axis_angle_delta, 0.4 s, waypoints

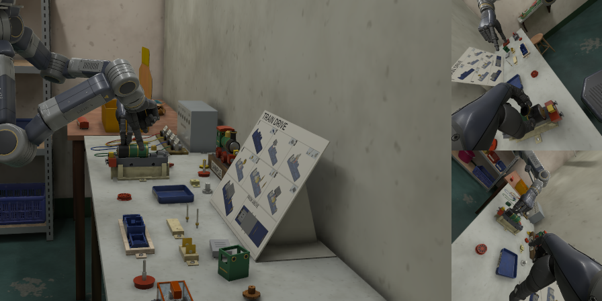R 471 -216 201, 30 14 -94, 21 96 21, 72, tips 15 -12 123, 15 106 124, 6 43 74, -10 40 67, -21 39 60. L 451 101 131, 1 1 -100, -11 99 1, 24, tips 15 -27 124, 23 -66 125, 7 -67 125, -10 -41 62, -21 -39 58. Base. Camera 269 -1730 517, 27 94 -22, 96 -27 5

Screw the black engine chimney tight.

right position: 0.0 0.0 0.0; gripper: 7.2; thumb: 0.0 0.0 0.0; index: 0.0 0.0 0.0; middle: 0.0 0.0 0.0; ring: 0.0 0.0 0.0; little: 0.0 0.0 0.0
left position: -0.2 -0.2 0.0; rotation: 0.00 0.00 1.00 45.1; gripper: 2.4; thumb: 0.0 0.0 0.0; index: 0.0 0.0 0.0; middle: 0.0 0.0 0.0; ring: 0.0 0.0 0.3; little: 0.0 0.0 0.2
base: 0.0 0.0 0.0
